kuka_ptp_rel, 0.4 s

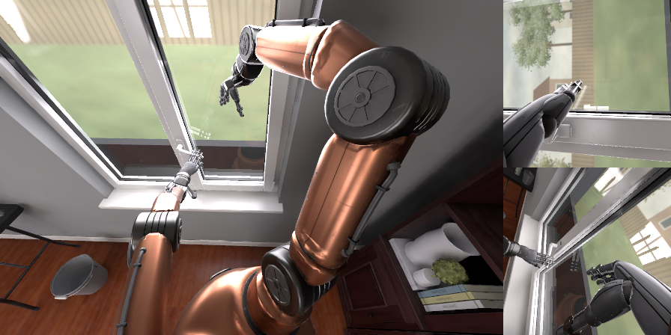R joints 13 2 -3 91 -8 46 -19, 461 -366 1541, 0 0 -100, 100 0 0, 81, tips 13 -10 103, 18 89 104, 3 90 105, -11 90 102. L joints -34 97 -30 49 -18 -36 -14, 676 -227 1180, 78 -16 -61, -18 86 -47, 31, tips 46 -87 62, 21 -127 71, 3 -133 80, -15 -122 81. Torso joints 450. Camera 30 -54 1837, 49 -45 -75, -68 -73 0

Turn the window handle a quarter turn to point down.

R: PTP_REL {A1 0.05, A2 -0.07, A3 -0.05, A4 0.15, A5 0.08, A6 -0.09, A7 -0.12}
L: PTP_REL {A1 0.50, A2 3.17, A3 -7.40, A4 -4.56, A5 3.62, A6 1.80, A7 -11.42}
L: GRIP(14.8)
L: SET_index({index_x 2.3, index_y 3.9, index_z 2.7})
L: SET_middle({middle_x -0.6, middle_y 0.7, middle_z 1.3})
L: SET_ring({ring_x 0.5, ring_y 1.2, ring_z 1.0})
